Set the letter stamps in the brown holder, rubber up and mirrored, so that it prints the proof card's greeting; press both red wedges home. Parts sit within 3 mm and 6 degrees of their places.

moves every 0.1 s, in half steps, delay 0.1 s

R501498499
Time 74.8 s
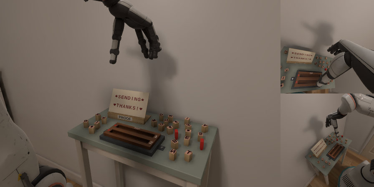C520 R490524422499600500577501564137t521485675i530648677m506649678r482650673l460647646e437488303

B496504500
B487512500
R496500499 B476522500
B471526499
B475523499
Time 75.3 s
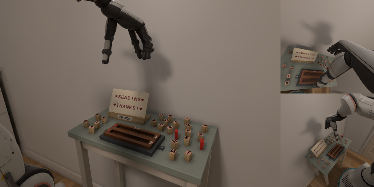C520 R478524422499600500577501564137t521484675i530648677m506649678r482650673l460647646e425488303

B486513500
hold
hold
hold
hold
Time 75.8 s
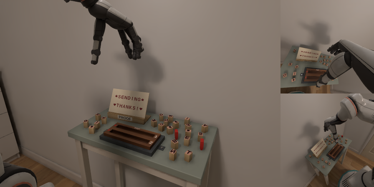C520 R474524423499600500577501564137t521484675i530648677m506649678r482650673l460647646e421488303

R499498499
hold
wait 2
Ri498500500m500488500r500497501
Ri496500500m500457491r500465500l501486506
Ri493500499m501426462r501423476l505444506
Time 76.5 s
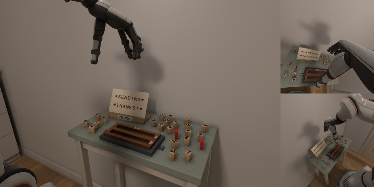C520 R474524423499600500577501564137t521484675i529649677m506646678r482649673l460647646e421488304

Ri494500499m503433441r503420439l510414476
Rm505463442r503451432l509431438
Rm503490470r502486455l505469441
Rm500497490l500498466
Rm500500496l501501492
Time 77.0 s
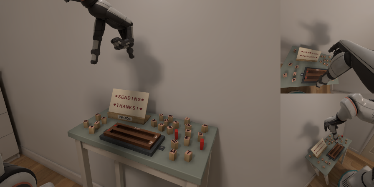C520 R474524423499600500577501564100t521484675i522648676m509562610r485557603l470553597e421488304

Rr501500497l501500497
Rm500500498r500500497l501500498
Rr500500497
Rr500500497
Rl500501499
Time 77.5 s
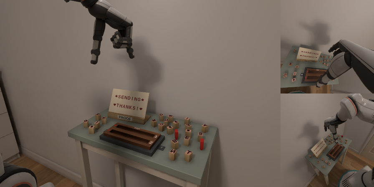C520 R474524423499600500577501564100t521484675i522648676m509562606r486557594l470555585e421488304

Rr500501498
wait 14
R499502499t500505501i500488502
R497506497500502500500t500510501i500482502
R494510497500506500500t500512501i500483501
R491514497500506500500t500513500i500487500
R489520497500508500500t500512500i500487500
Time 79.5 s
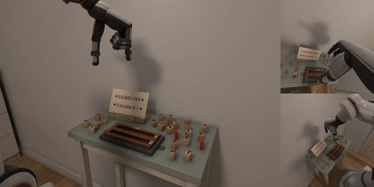C520 R473525423499600500578501562081t522494677i522631678m509562606r486557594l470555585e421488303

R486528498500512500500t500512500i500487500
R482536499500514500500t500513500i500487500
R479542499500516500500t500512500i500488500
R477542498500516500500t500511500i500488500
R477542498500516500500t500511500i500489500
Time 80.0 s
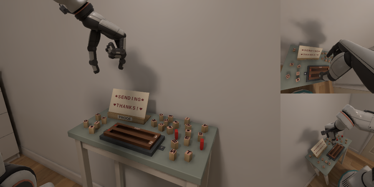C520 R468535422499600500586500551048t522516677i522608678m509562606r486557594l470555585e422488301

R479544496500516500500t500510500i500491500
R477546498500516500500t500510500i500496500
R477544498500516500500t499510500i499497500
R477546498499516501500t500503499i500496499m500500499l500500499
R480546498499516501500t501515497i502481496m500500497r500500497l500501497
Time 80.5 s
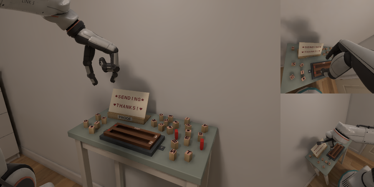C520 R462547422500600501593500538028t521531677i522598678m509562606r486557594l470555585e424488301

R480544498500516500500t500503500i499500500m500501500r499500500l501500500
R477544498500518500500t500509499i500495499m500501500r500500499l501500500
R477546498499518501500t499496502i498509502m500500502r500500501l500499502
R477546498499516501500r500500501l500500501
R479544496500516500500t500496501i499506501
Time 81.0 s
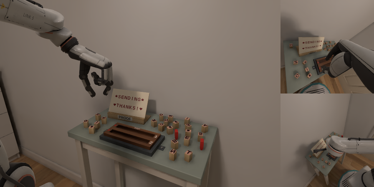C520 R456561422500600500598500520018t521538676i522593677m509562605r486557593l470555584e426487307

R479544496501516501500
R477544498500516503500
R477544498499516501500
R480544498500516500500
R482544496500516500500
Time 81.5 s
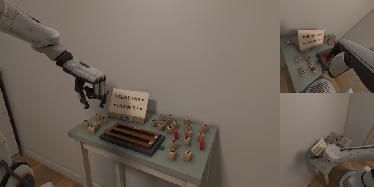C520 R450572421500600500600500506022t521536677i521596678m509562606r486557594l470556585e426487313

R482542496499514501500
R484538499499510501500
R490532499500508500500
R494526497501506501500
R496522499501504501500
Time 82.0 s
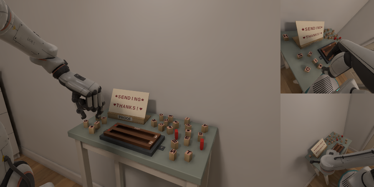C520 R445583421501600500600499494022t521536677i521596678m509562606r486557594l470556585e425486321

R497518497
R500514497
R500508497
hold
R501498499
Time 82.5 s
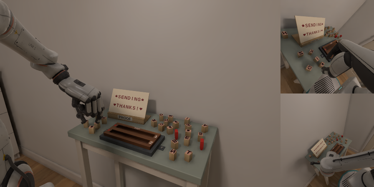C520 R444588421500600500600500492022t521536677i521596678m509562606r486557594l470556585e425487323

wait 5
R503498497
hold
hold
hold
R501500499500502500500t500501500i500499500
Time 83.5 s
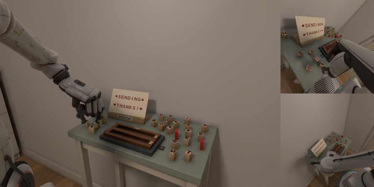C520 R445588421500600500600500492022t521536677i521596678m509562606r486557594l470556585e425487323

R501506499500504500500
R503510500t500502500i500501500
R503510500499502501500t500505499i500497499m500500498r500500498l500500498
R501508499t500502500i500499500m499500500r500501500l501500500
R501510499t500501500i500499500l501500500
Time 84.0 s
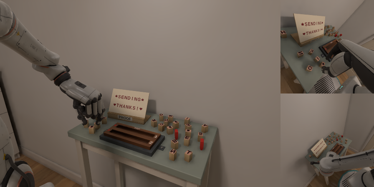C520 R445590421500600500599500490017t521540676i522594677m509562605r486557593l469556584e425487325

R501510496t500502500i500499500m500500497r500501497l501500498
R500510497t500499500i499500500m500500501r500499500l500500501
R501508499t500501500i500499500m500500501r500499500l500500501
R501510499t500498500r500500502
R501510499t500504500i500497500
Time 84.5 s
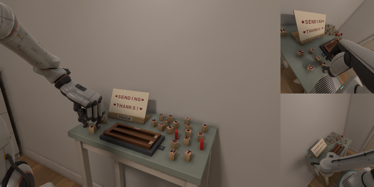C520 R445593421500600500599500490017t522540676i522594678m509562605r486557593l470556585e425487326

R500510497t500510500i500491500
R500510497t500511500i500490500
R501510499t500499500i500499500
R501508499t500501499i500498499m500500498r500500498l500500498
Rm500500496r500500496l501500496
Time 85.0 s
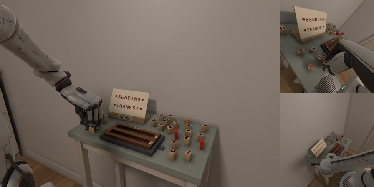C520 R445596421500600500599500490008t521546677i522588678m509562605r486557594l470556585e424487327

Rt500505499i500497499m500500495r500500496
Rm500500495r500500496l501501496
Rm500500496r500501497l500501497
R501494499t501506499i501495499m500500497r500501497
R503484497t501510498i501491498m500500496r500501497l500501497
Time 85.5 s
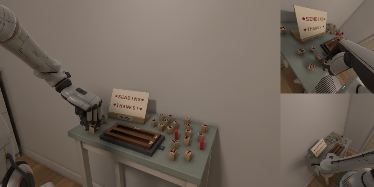C520 R445596421500600500599500490007t521547676i522587677m509562599r486558587l470557579e424487328

R513470495500494500500i501490497m500500496r500501496l501501497
R529454489501484501500t501510497i501490497m500500496r500501496l501501497
R553454482502474504500m500500496r499501496l500501497
R581468475500460506500m500500496l500501497
R597486470499452507500m500501497r499502498l500501498
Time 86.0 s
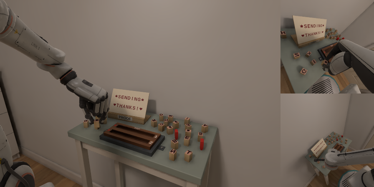C520 R456587418496600500599504510005t521548676i522586677m509563592r486559581l469559574e426487312

R598496469499452507500
R594498471499452504500m500501498r500502498
R586500474500456503500
R580498477500460503500
R577498477499464501500
